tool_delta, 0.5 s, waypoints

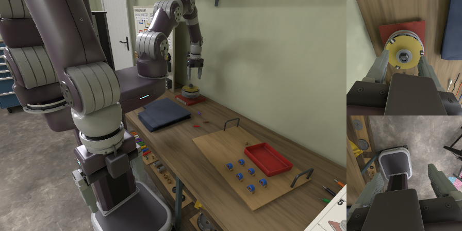R -117 319 237, 0 100 0, -72 0 -70, 94. L 142 378 1126, 0 100 -1, -96 -1 -29, 62. Base. Camera 555, 0 51 86, 100 -1 0

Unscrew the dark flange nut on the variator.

L470495504500499546500 B500500499
